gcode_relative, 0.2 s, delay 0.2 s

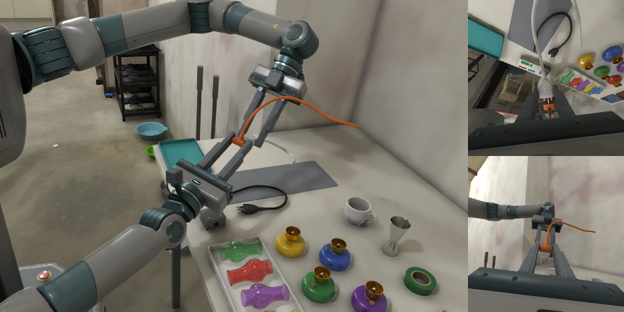R 550 343 215, 7 95 32, 99 -4 -11, 34. L 548 403 199, -10 -61 -79, 99 -3 -11, 37. Camera 901 -348 648, -40 76 -52, 86 50 8

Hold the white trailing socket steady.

T1 G91 G1 X0.0 Y5.7 Z-1.6 A0.0 B0.0 C0.0 S0.2
T2 G91 G1 X0.0 Y0.0 Z0.0 A0.0 B0.0 C0.0 S0.0
